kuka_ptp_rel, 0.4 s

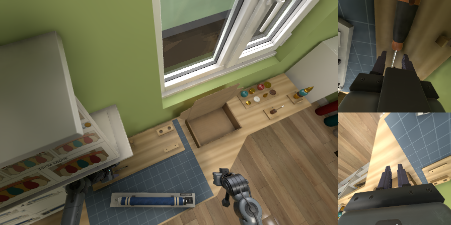R joints -47 5 1 126 -13 -71 16, 192 -250 163, 14 0 -99, 0 100 0, 20. L joints -29 11 15 92 -45 -54 145, 208 325 34, 6 -14 -99, 92 40 0, 46. Torso joints 720. Base. Head 0 69. Camera 216 0 987, 36 0 -93, 0 -100 0

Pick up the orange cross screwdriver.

L: PTP_REL {A1 0.56, A2 0.25, A3 -0.95, A4 -1.98, A5 2.04, A6 1.06, A7 -1.50}
